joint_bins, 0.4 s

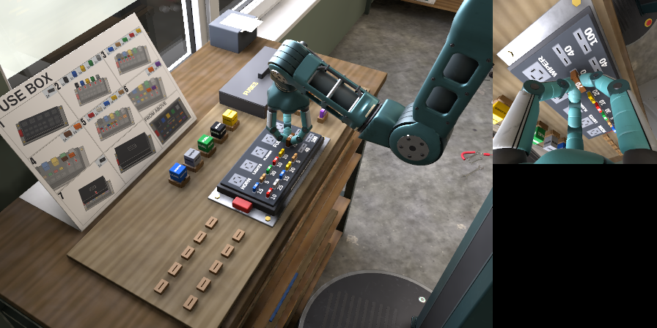R joints 12 0 109 -32 -91 -127, 375 -119 66, -6 4 -100, -31 95 5, 3, tips 0 -7 149, 14 8 152, -6 3 150. Torso joints 750. Base. Camera 192 638 756, 25 -66 -71, -94 -35 -1

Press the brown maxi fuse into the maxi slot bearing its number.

127 128 133 128 124 126 11 128 122 132 134 132 134 122 132 134 128 128 128 128
